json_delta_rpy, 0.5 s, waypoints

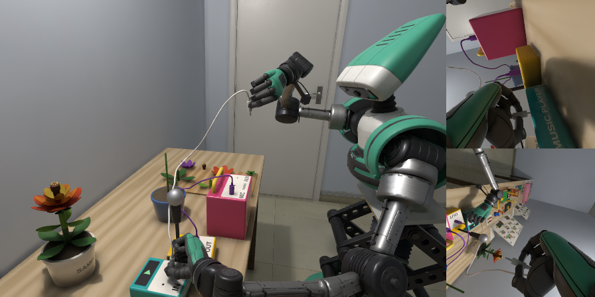R 489 176 399, 86 18 -48, -20 98 0, 1, tips 18 34 107, 19 55 108, 7 45 62, -10 43 55, -22 42 51. L 630 431 58, 90 -9 -42, 2 99 -16, 0, tips 13 -36 105, 18 -56 109, 7 -45 62, -10 -44 55, -22 -42 51. Base. Camera 399 892 527, 20 -92 -33, -98 -21 1

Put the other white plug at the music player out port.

{"right": {"position": {"x": 1.6, "y": 1.9, "z": -0.7}, "rotation": {"roll": -0.1, "pitch": 0.1, "yaw": -0.1}, "grip": 0.00, "thumb": {"thumb_x": 0.7, "thumb_y": 7.7, "thumb_z": -3.6}, "index": {"index_x": 1.8, "index_y": -8.1, "index_z": -4.7}, "middle": {"middle_x": 0.0, "middle_y": 0.0, "middle_z": -0.1}, "ring": {"ring_x": -0.6, "ring_y": -1.5, "ring_z": 1.4}, "little": {"little_x": 0.8, "little_y": -0.8, "little_z": 0.5}}, "left": {"position": {"x": -0.2, "y": 1.0, "z": -14.0}, "rotation": {"roll": 0.4, "pitch": 0.7, "yaw": 0.0}, "thumb": {"thumb_x": 7.1, "thumb_y": -16.0, "thumb_z": -9.3}, "index": {"index_x": 3.7, "index_y": 16.7, "index_z": -11.2}, "middle": {"middle_x": 0.0, "middle_y": 0.2, "middle_z": 0.9}, "ring": {"ring_x": -0.2, "ring_y": 0.5, "ring_z": 0.2}, "little": {"little_x": 0.5, "little_y": 0.3, "little_z": 0.2}}, "base": {"forward": -0.1, "left": 0.2, "turn_left": 0.0}}
